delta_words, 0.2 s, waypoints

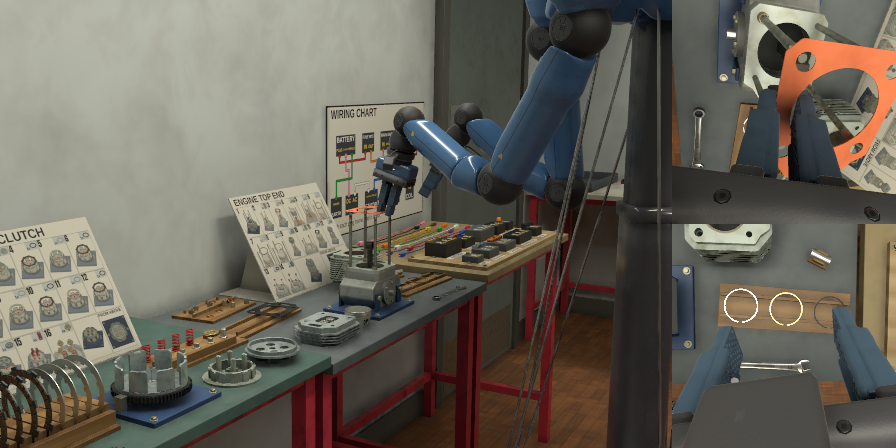R 251 284 2289, -41 86 32, 37 -17 92, 70. L 123 311 2081, -23 96 14, -82 -27 50, 14. Base. Camera 1349, 0 17 99, 100 0 0

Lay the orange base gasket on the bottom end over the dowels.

R right 0 L down 8 ccw 1 close 14 B500500500
